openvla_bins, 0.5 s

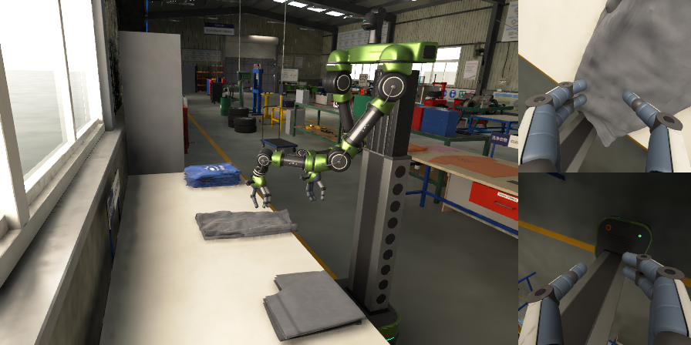R 310 134 1828, 18 98 -1, -54 11 83, 51, tips 0 -34 146, 12 33 147, -12 33 147. L 10 158 1693, 12 99 -3, -64 10 76, 51, tips 0 35 146, 12 -33 147, -12 -33 147. Base. Camera 746, 3 -96 -28

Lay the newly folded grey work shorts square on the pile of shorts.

122 136 125 109 138 123 162 128 123 128 128 134 128 128 134 128 145 131 122 145 119 145 130 128 129 128 128 127 128 128 127 128 128 128 128
